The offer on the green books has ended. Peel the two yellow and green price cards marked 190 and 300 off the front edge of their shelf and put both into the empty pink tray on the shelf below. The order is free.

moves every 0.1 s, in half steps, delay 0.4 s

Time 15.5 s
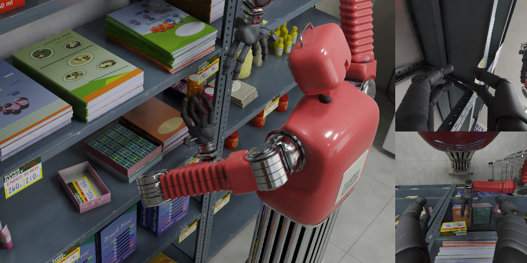C540 R558736611500600500435500424126t518426647i518574647m482574647r482426647e632674646 L526788635472417549567447448030t518523647i518477647m482477646r482523647e497803544

hold
L498498499500500500500
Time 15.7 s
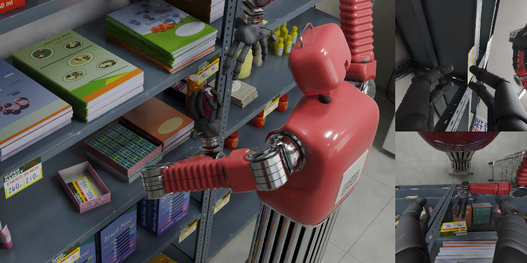C540 R558736612500600500435500424126t518426647i518574647m482574647r482426647e632674646 L533785639481413544574457448030t518523647i518477647m482477646r482523647e500803551

L498496499
L496486503
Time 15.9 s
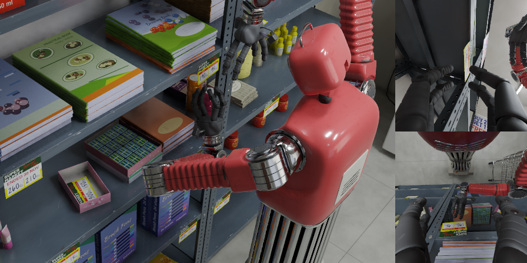C540 R558736611500600500435500424126t518426647i518574647m482574647r482426647e632674646 L534784640483411543575460448030t518523647i518477647m482477646r482523647e500803553

L495476506
L494466508
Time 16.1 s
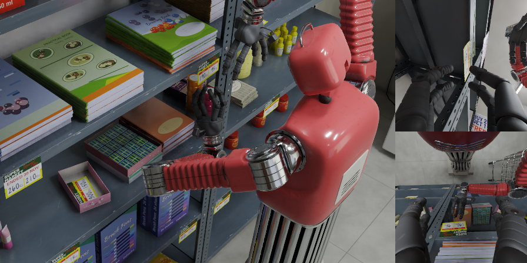C540 R558736611500600500435500424126t518426647i518574647m482574647r482426647e632674646 L534784640484411544576460448030t518523647i518477647m482477646r482523647e500803553

L494458508
L497456505502498501500e490478507
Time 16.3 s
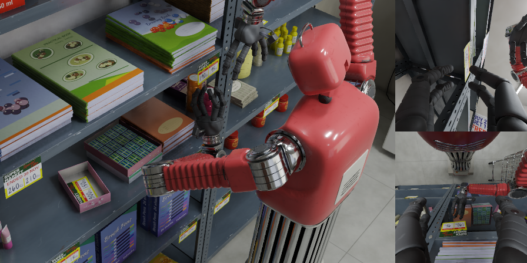C540 R558736611500600500435500424126t518426647i518574647m482574647r482426647e632674646 L534784640484411544576460448030t518523647i518477647m482477646r482523647e500803553

L501456503
L504464502500500500500
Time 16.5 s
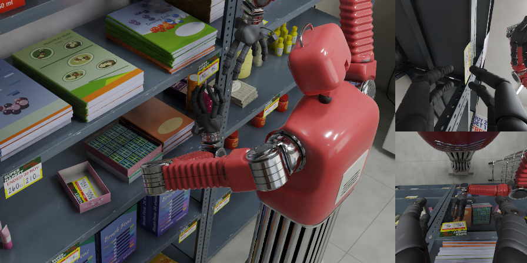C540 R558736611500600500435500424126t518426647i518574647m482574647r482426647e632674646 L533781641484411543576460448030t518523647i518477647m482477646r482523647e500802553

L503474499
L501484498
